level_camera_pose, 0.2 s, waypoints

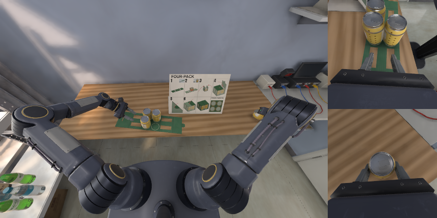R 717 659 458, 30 78 55, 88 0 -47, 64. L -221 659 431, 70 71 -9, -12 0 -99, 48. Base. Head 0 53. Camera 718, 0 80 60, 100 0 0
R679665364530578555588500453064 L445665358570571491488500401048 B500500500 E500500

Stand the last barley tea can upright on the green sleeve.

R677660364529578555589500454055 L445665358570570492488500401048
